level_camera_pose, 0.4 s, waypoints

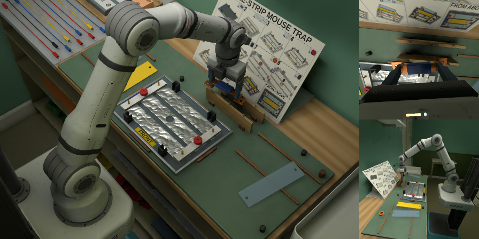R 134 1059 987, 0 100 0, 78 0 -62, 87. Base. Camera 1181, -1 78 63, 100 1 0
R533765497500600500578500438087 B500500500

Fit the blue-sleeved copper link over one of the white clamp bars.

R513764500499600500597501476077
